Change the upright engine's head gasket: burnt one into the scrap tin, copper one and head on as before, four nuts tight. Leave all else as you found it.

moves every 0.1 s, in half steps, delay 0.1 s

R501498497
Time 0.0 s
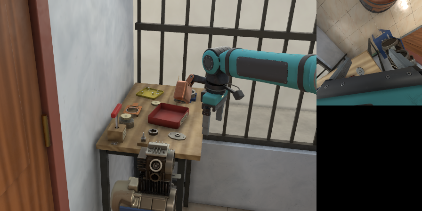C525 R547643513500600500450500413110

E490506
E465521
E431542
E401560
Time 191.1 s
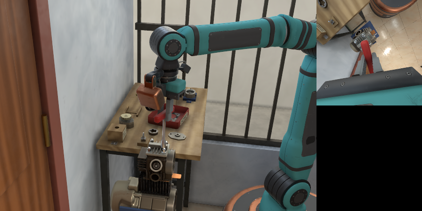C525 R506624489500600500590500456018

R504502501500360500500
R504504502500360500500
R504506503500360500500
R504506501500378500500
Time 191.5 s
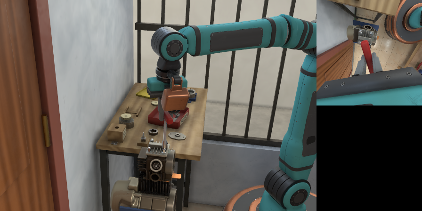C525 R506624489500600500594500535018

R503506502500402500500
R501512501501438499500
R501520502
R503520501500504500500
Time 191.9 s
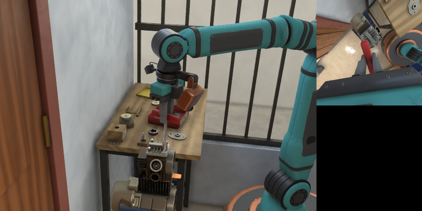C525 R507626489500600500557500582018

R502512499500538500500
R503502501498576501500
R502498499499608498500
R500498500499630499500
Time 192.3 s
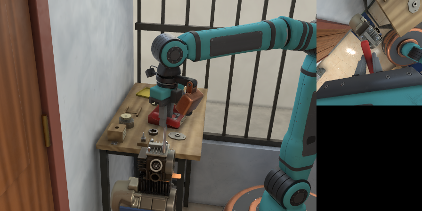C525 R506629489499600501573500568018

R500498500498640499500
R500498500497642501500
R502498501499644502500
R500498500500644502500
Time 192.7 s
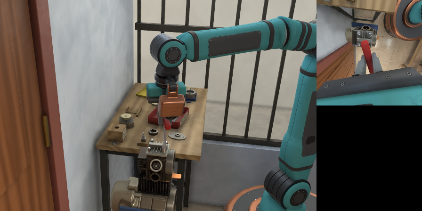C525 R506629489500600501600500506018

R500498500500644500500
R501498502498644501500
R501498502498644501500
R501498501500644503500
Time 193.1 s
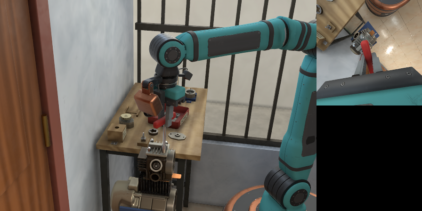C525 R506629490501600500564500423018

R502498501500644500500
R501498503500644500500
R502498502500644500500
R502498504500642500500
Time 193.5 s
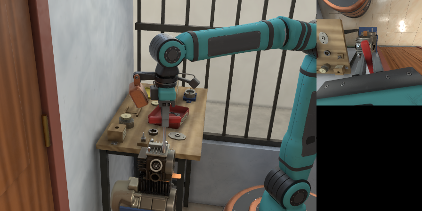C525 R506629490501600500496500400018

R503498503500642500500
R504498503500644500500
R504498502502644499500
R504498501501644498500
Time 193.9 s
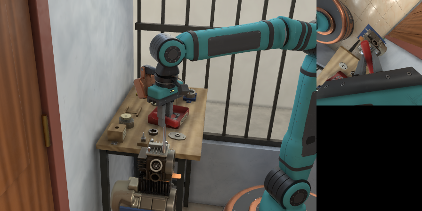C525 R506629490500600499424500435018

R504498500501642498500
R504498501501642498500
R504498500500642498500
R504498500500642498500
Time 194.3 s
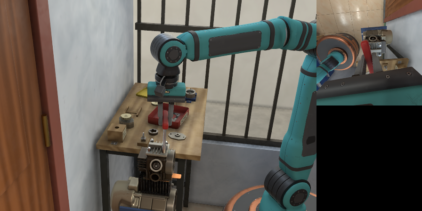C525 R506629490500600500401500512018

R504498501501630497500
R504498500501608497500
R506498500499574499500
R504498501
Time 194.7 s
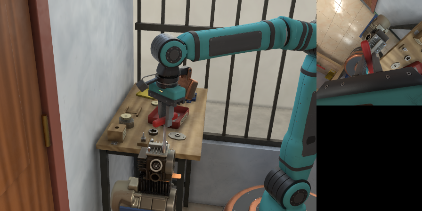C525 R506629490500600500436500577018

hold
R504498500501504498500
hold
hold
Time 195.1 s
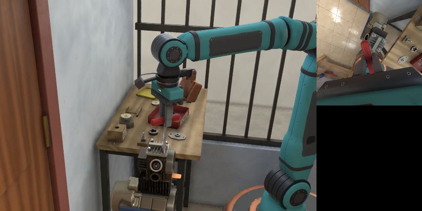C525 R506629490500600500451500587018

hold
R503486502
R503474502499494497500
R503474504499472497500
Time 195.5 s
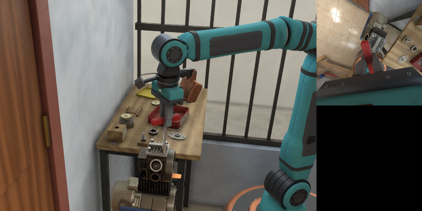C525 R506628490500600500450500587018

R501482503498444499500
R501494503500408500500
R499498502499384502500
R501498501501368501500
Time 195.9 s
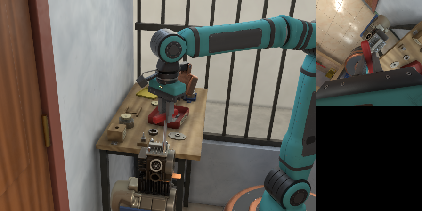C525 R506626490501600500424501565018

R501496502500364500500
R500496500501362502500
R500498500498362500500
R500498500498360502500
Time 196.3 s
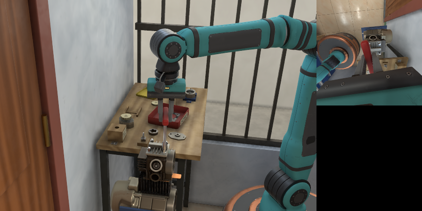C525 R506626490501600500400501492018

R500498500500360502500
R500498500499360502500
R500498500500360500500
R501498499500360500500
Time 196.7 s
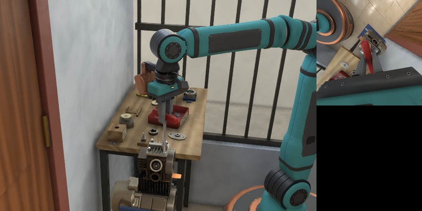C525 R506626490500600500437500423018

R502496499500362500500
R502496499500362500500
R502496500500360500500
R502498500498360500500
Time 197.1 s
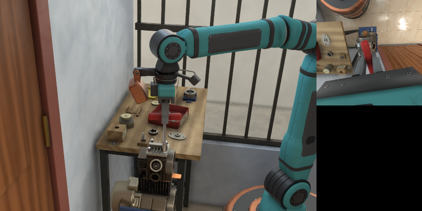C525 R506626490500600501512501401018

R504498499498360500500
R504498500499360502500
R504498501499360502500
R504498502500360500500
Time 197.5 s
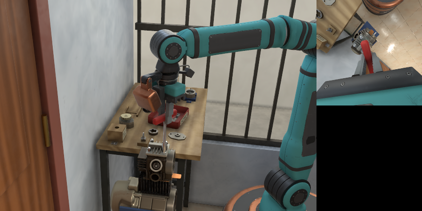C525 R506626489499600500586501449018

R503498501500360500500
R504498501500360500500
R504498501500360500500
R504496502500362500500
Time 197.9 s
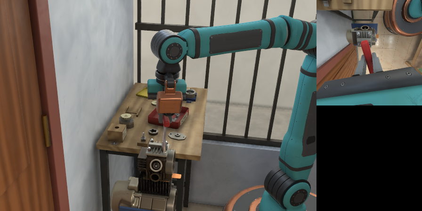C525 R506626489500600500599501517018

R503496503500362500500
R504496502500380500500
R503498502500406500500
R503506500502442499500
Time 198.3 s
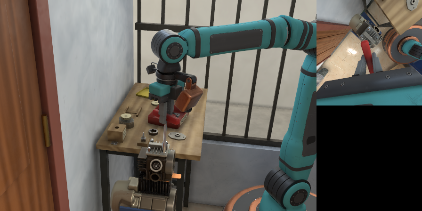C525 R507626490500600499561501580018

R501516502
R503518501500508500500
R503512501500540500500
R503502501500578500500
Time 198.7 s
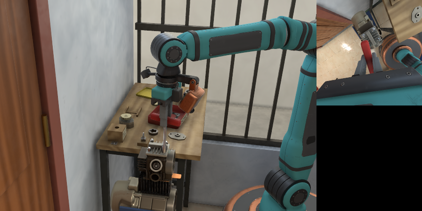C525 R506629490500600500552500585018

R502498499500608500500
R500498500500628500500
R500498500500638500500
R500498500500640500500
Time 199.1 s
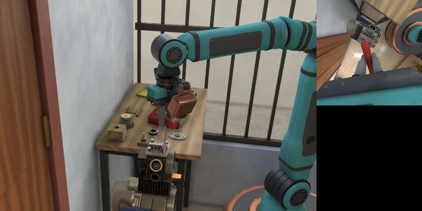C525 R506629489500600500594500534018

R499498502500640500500
R500498502500640500500
R500498502500640500500
R501498502500640500500
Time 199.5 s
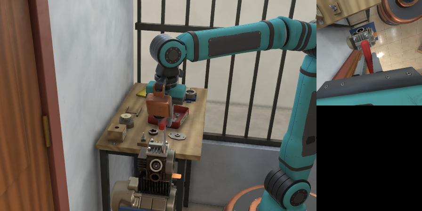C525 R506629489500600500594500465018

R501498502501638502500
R502498503501638502500
R503498503500640500500
R503498504500640500500
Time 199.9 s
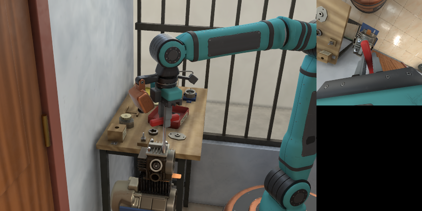C525 R506629490500600500540500408018

R503498503500640500500
R502498502502640498500
R502498502502640498500
R503498503501640497500
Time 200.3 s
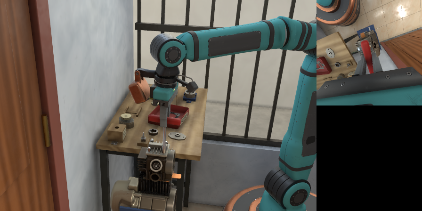C525 R506629490500600500461500408018

R504498503500638500500
R505498503500638500500
R504498501500638500500
R504498500501640498500
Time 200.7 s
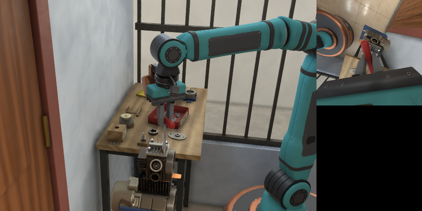C525 R506629490500600500407500464018

R504498501501640498500
R504498500500640498500
R504498501500638498500
R504498501499626498500
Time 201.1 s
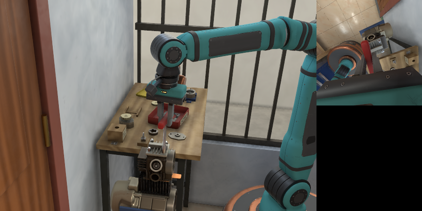C525 R506629490500600500410500543018

R504498500499606498500
R503498500500574500500
hold
hold
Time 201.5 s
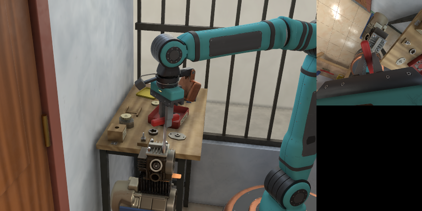C525 R506629490500600500448500585018

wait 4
R503498502
hold
hold
R503486502
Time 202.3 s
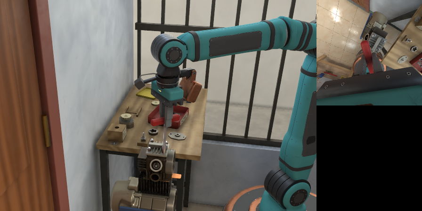C525 R506629490500600500450500587018

R503476502501496498500
R502474504501474498500
R502484504500446500500
R502492504500410500500
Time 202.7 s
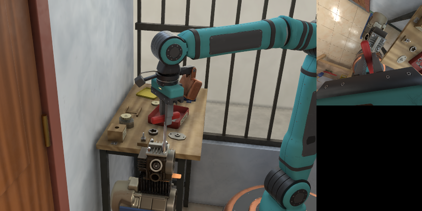C525 R507627490500600500447500585018

R500498503500384500500
R501498501500368500500
R498498501500362500500
R500498500498362501500
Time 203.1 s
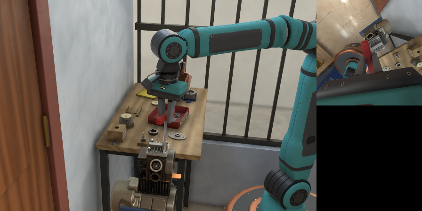C525 R506626491501600500409500541018

R500498500498362500500
R500498500500362502500
R500498500500360502500
R500496500499360502500
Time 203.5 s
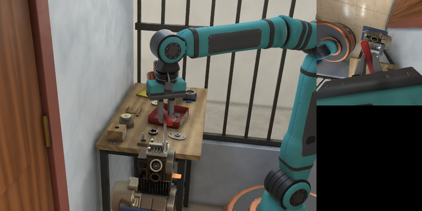C525 R506626490501600500407501463018

R502496501500360500500
R501496499500360500500
R502498499500360500500
R502498499500360500500
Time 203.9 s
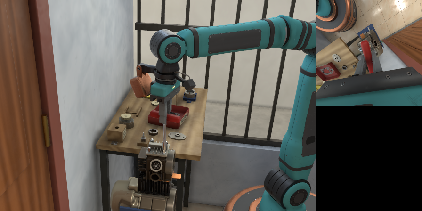C525 R506626490500600500472501404018

R502498500500360500500
R504498500500360500500
R504498499500360500500
R504498500500360500500
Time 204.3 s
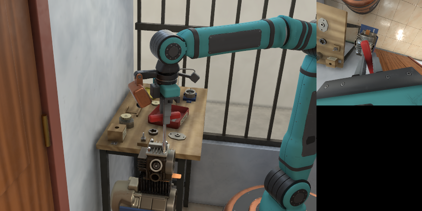C525 R506626490500600501541501409018

R503498500500360500500
R503498500499360499500
R503496501499360498500
R505496502499360498500
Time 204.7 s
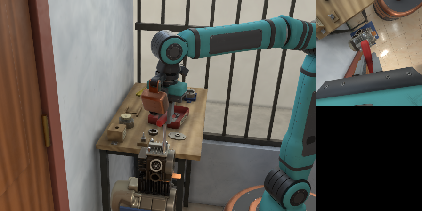C525 R506627490500600501594501467018

R504496501500360500500
R504498502500360500500
R504498501500362500500
R504498502500380500500
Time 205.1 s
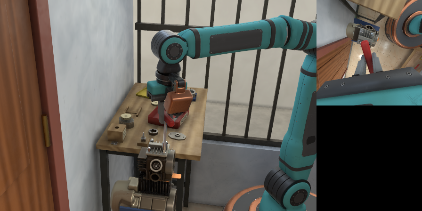C525 R506627490500600500584500554018

R503498503500406500500
R503506503500440500500
R501516502500472500500
R503518501500510500500
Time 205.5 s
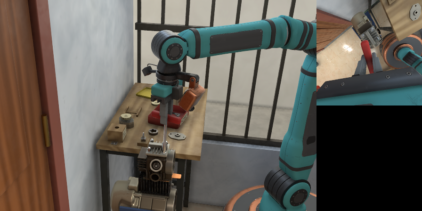C525 R507627490500600500546501589018

R503510501502542499500
R502502499502580499500
R500500500500608500500
R500500500500628500500
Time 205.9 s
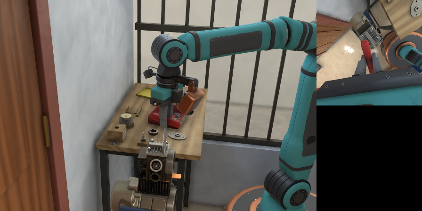C525 R507629490500600500561500579018

R501500501500636500500
R501500503500640500500
R501500503500640500500
R500500502500640500500
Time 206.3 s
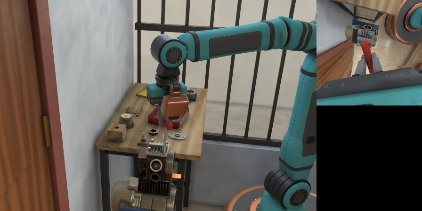C525 R506629489500600500600500505018

R500500502502640500500
R501500504502640500500
R502500504502642499500
R501500504502642499500
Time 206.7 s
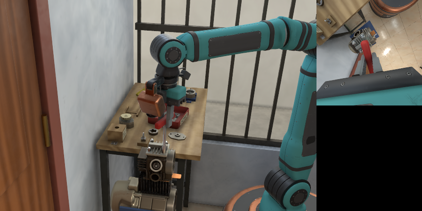C525 R506629489500600500580500439018

R502500504501640498500
R503500504503640499500
R503500505503640499500
R504500504502640500500
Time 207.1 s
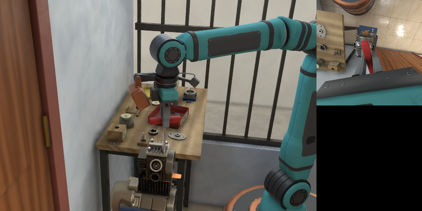C525 R506629490500600499511499401018

R502500504502640500500
R504500505502640499500
R505500504502640499500
R504500505502640499500
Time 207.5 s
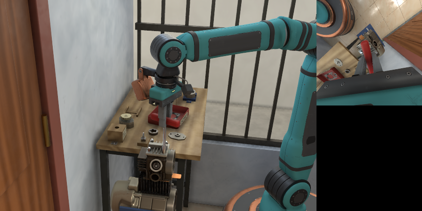C525 R506629490500600499435500424018

R505500504501640498500
R505500503501638498500
R503500503501638498500
R504500502502640498500
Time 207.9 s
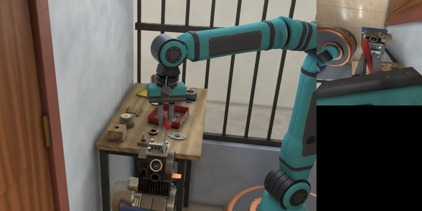C525 R506629490499600499400499504018

R504500501502640498500
R504500501501628497500
R505500501502606499500
R504500502501574499500
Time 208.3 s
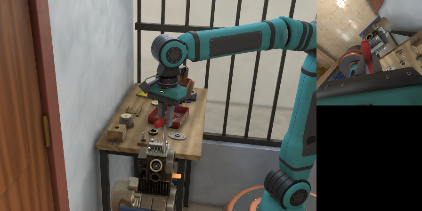C525 R506629490499600499431500573018

R503500503501540498500
hold
hold
hold
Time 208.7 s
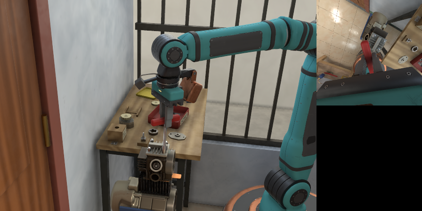C525 R506629490500600499452500587018

R504498502
R504486502
R504476502501494498500
R504474502501472498500
R503484502500444500500
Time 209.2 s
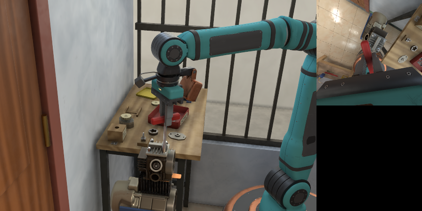C525 R507627490500600500448500585018

R502492504500408500500
R500498503500384500500
R500498503500368500500
R498498501501362502500
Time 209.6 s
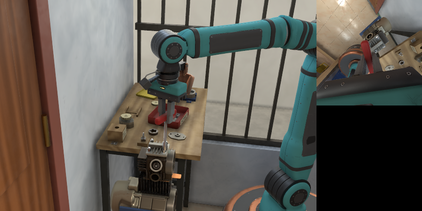C525 R507627491501600500409501542018

R500498500501360502500
R500496500500360502500
R500496500500362500500
R500496500500362500500
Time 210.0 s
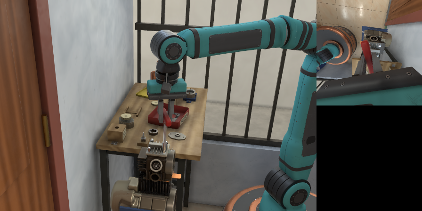C525 R506627490500600500404500473018

R500498500500362500500
R500498500499360502500
R501498499499360501500
R502498499500360500500
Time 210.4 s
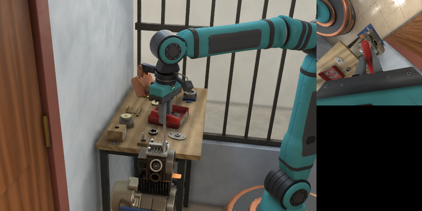C525 R506627490500600500462500407018

R502498499500360500500
R502498500500360500500
R502496500500360500500
R504496499500360500500
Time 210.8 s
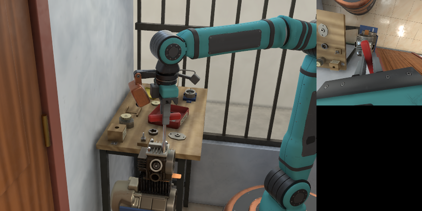C525 R506627490500600500531500405018

R504496500500362500500
R504498501500362500500
R504498502499360499500
R503498501499360498500
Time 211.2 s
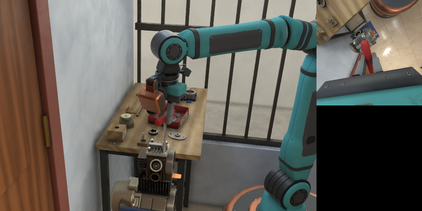C525 R506627490500600500590501457018

R504498501500360500500
R504498501500360500500
R506498502500360500500
R504496501500362500500
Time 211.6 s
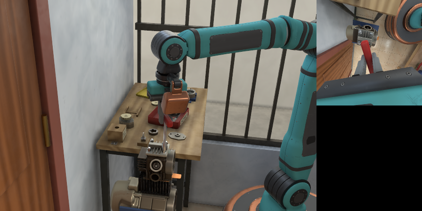C525 R506627490500600500594500535018

R504498502500382500500
R503498502500406500500
R503506503500442500500
R501516502
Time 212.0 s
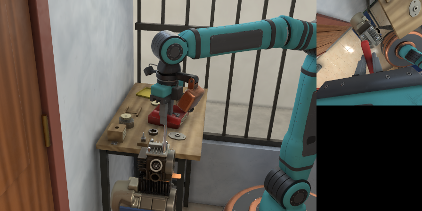C525 R507627490500600500552500585018

R503516501502508499500
R502512499502540499500
R502502499502576499500
R501500502500606500500
